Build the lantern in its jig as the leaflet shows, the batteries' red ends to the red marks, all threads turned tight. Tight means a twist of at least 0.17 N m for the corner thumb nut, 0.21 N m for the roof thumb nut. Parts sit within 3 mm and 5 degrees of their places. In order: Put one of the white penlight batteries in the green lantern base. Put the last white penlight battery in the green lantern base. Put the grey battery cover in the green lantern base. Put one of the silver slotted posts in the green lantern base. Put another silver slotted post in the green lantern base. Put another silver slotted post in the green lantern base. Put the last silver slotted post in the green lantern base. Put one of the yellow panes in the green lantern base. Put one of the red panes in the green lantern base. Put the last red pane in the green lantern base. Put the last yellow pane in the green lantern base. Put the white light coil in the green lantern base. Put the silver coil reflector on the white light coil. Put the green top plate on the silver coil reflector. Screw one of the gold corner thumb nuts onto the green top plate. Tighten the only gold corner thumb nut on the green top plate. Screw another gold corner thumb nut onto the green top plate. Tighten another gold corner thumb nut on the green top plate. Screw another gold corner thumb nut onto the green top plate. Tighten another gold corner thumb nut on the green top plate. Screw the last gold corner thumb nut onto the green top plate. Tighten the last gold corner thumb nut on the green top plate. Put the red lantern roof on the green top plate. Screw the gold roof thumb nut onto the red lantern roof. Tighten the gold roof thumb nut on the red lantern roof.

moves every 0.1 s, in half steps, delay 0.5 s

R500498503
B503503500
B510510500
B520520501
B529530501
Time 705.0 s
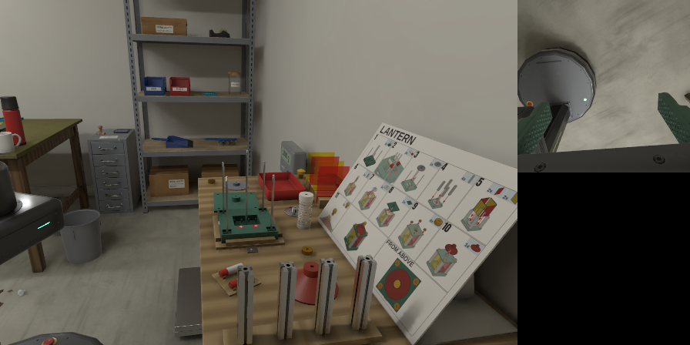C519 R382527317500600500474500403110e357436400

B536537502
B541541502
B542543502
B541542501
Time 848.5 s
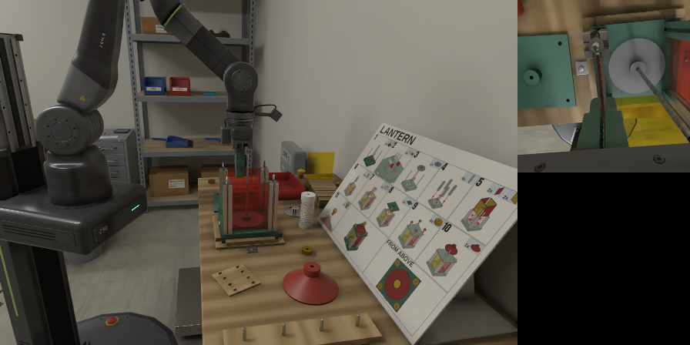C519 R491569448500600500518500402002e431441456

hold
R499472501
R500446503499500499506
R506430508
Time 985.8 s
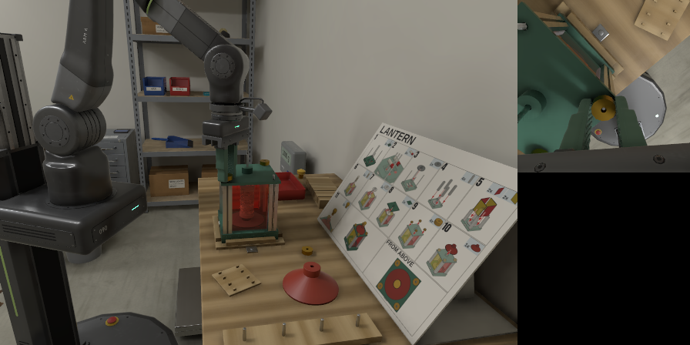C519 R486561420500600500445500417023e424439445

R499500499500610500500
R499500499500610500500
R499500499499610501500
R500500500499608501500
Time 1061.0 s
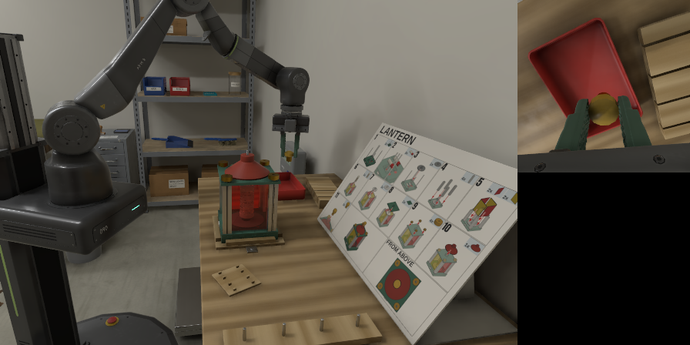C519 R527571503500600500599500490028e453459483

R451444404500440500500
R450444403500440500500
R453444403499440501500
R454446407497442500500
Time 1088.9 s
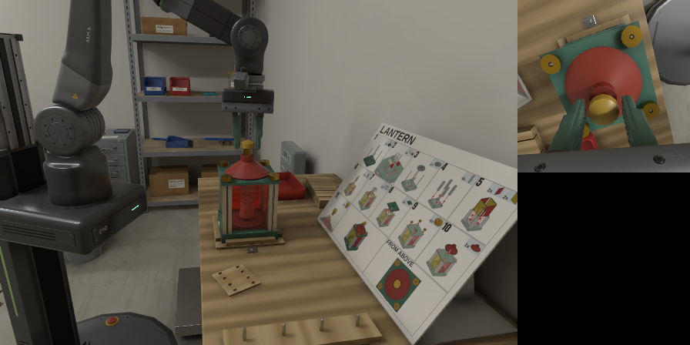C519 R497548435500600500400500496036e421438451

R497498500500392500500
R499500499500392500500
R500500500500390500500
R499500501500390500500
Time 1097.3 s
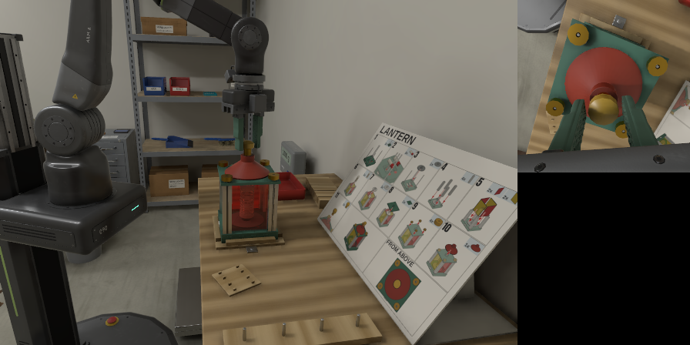C519 R497548435500600500574500567037e421438451

R499498499500580500500
R497498500499600499500
R497498500499604499500
R499500501500606500500
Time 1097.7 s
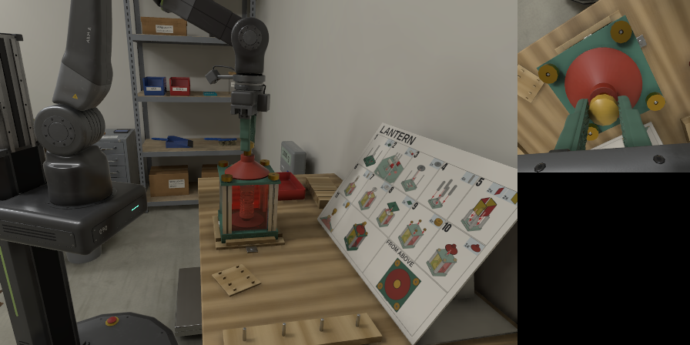C519 R497548435500600500524500597029e421438451

R500500500500606500500
R499500499500604500500
R499500501500604500500
R499498501500604500500
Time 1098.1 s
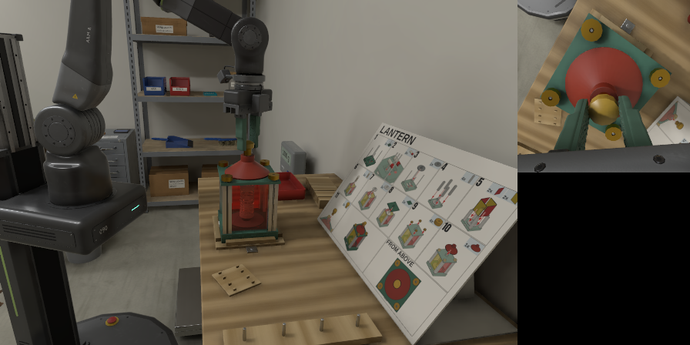C519 R497548435500600500573500568029e421438451

R500498500500604500500
R499500499500606500500
R499500499500606500500
R499500499500604500500
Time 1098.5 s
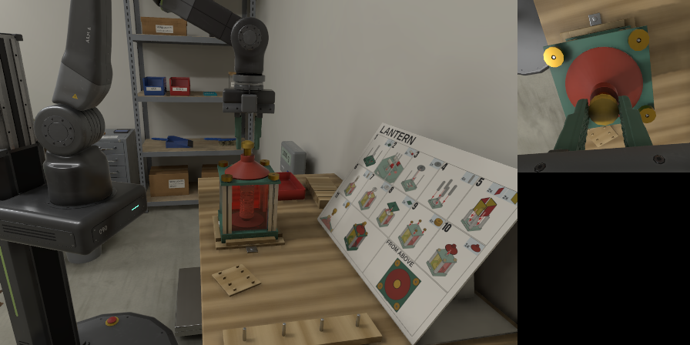C519 R497548435500600500600500497030e421438451

R500500500499604499500
R500498500499604499500
R499498499500604500500
R497498500500604500500
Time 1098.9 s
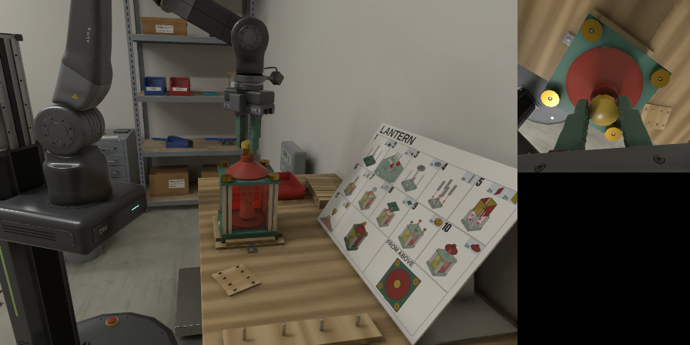C519 R497548435500600500561500421030e421438451

R497500500500598500500
R497500500501562499500
R497500500501522499500
R500500500500506500500
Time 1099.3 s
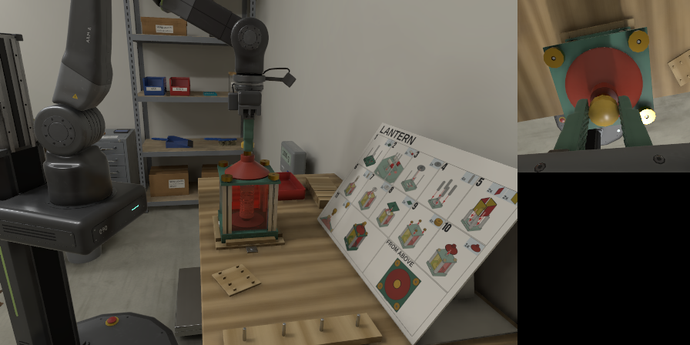C519 R497548435500600500498500400030e421438451

hold
hold
R499498499500544500500
R499498499500580500500
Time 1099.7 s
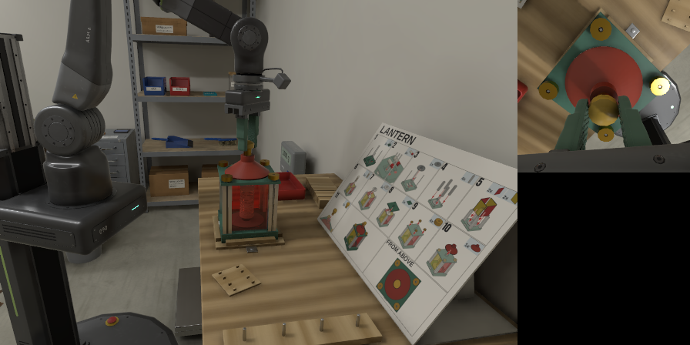C519 R497548435500600500445500416029e421438451

R497500500500560500500
hold
hold
hold
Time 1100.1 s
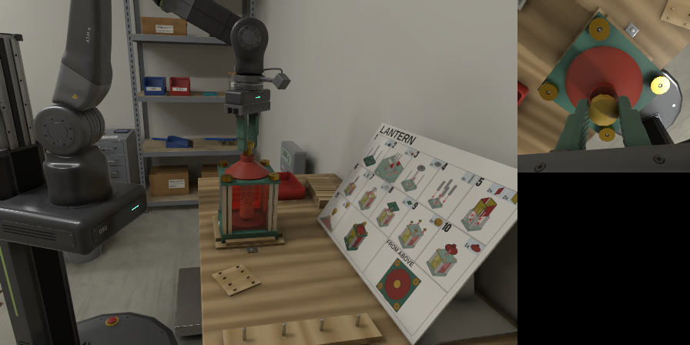C519 R497548435500600500441500419029e421438451

R500500500500502500510
hold
hold
hold
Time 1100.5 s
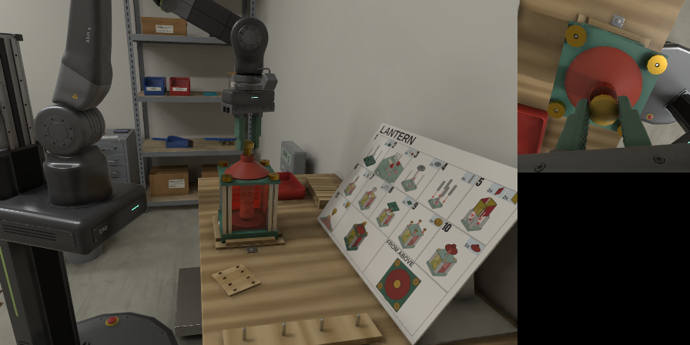C519 R497548435500600500417500444028e421438451

R497498500
hold
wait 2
R499476499
R497452500500500500540
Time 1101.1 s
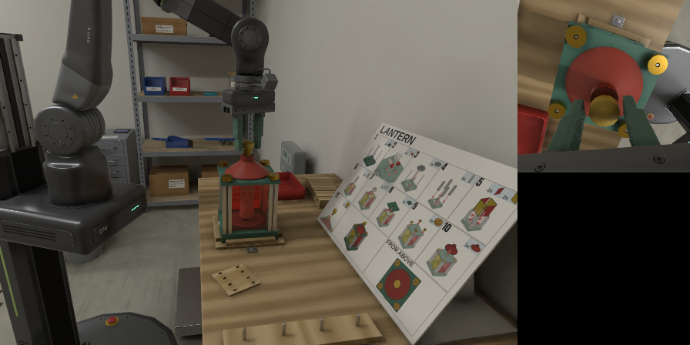C519 R497548435500600500417500445038e421438451

R483440503500500500540
R466444506500500500540
R441456509500500500540
R418468512500500500540
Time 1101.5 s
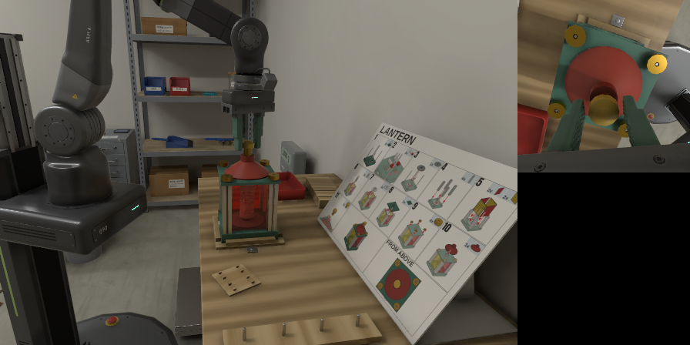C519 R497548435500600500416500445038e421438451

R401476515500500500537
R397478516
R407480515
R422484513
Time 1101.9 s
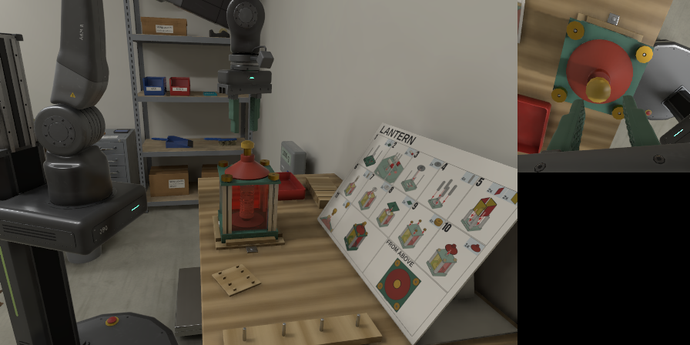C519 R493537436500600500416500445038e412435451

R443490509
R463492506
R483496503
hold
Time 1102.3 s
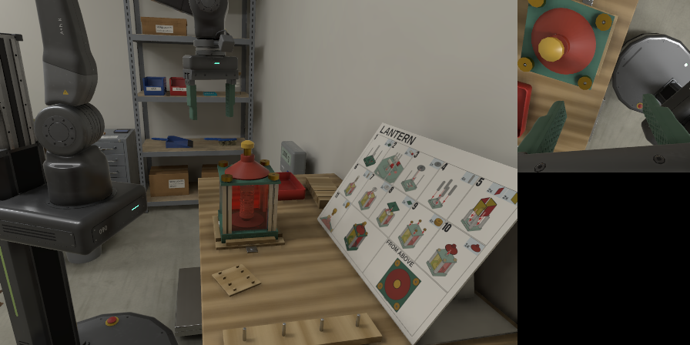C519 R473531439501600500416500445078e390433450

hold
hold
hold
hold
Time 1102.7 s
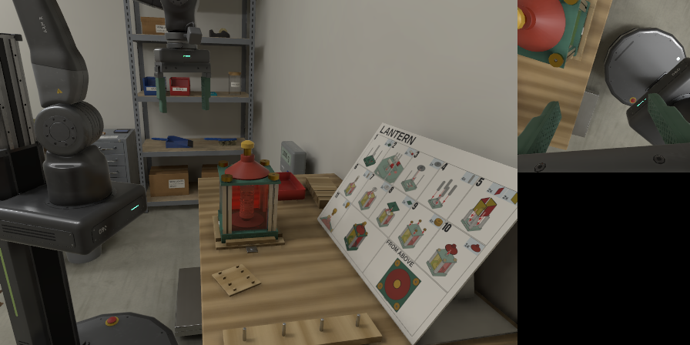C519 R460528441500600500416500445090e375434449

hold
hold
hold
hold
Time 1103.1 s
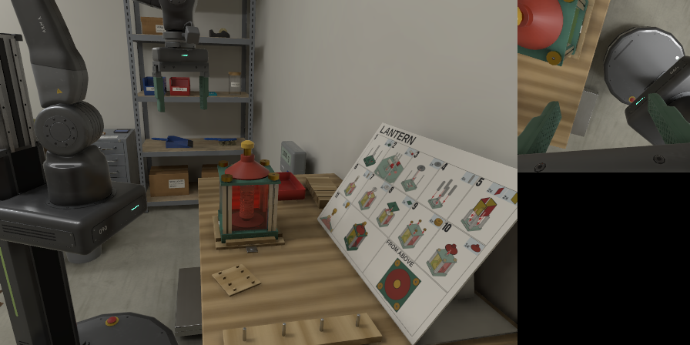C519 R460528441500600500416500445090e374434449

hold
hold
hold
hold
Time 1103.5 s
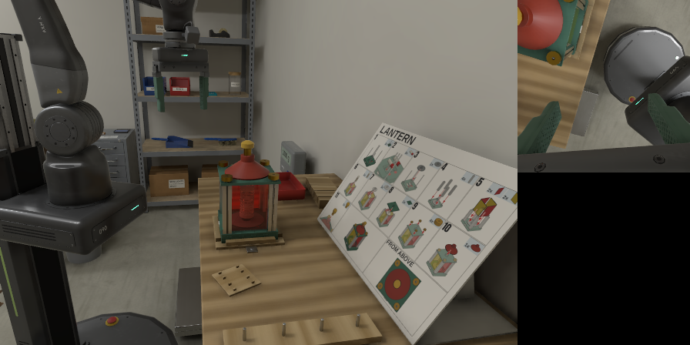C519 R460528441500600500416500445090e374434449

hold
hold
hold
hold
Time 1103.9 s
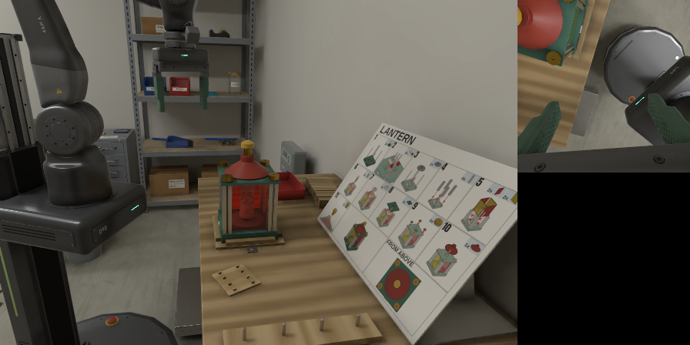C519 R460528441500600500416500445090e374434449

done
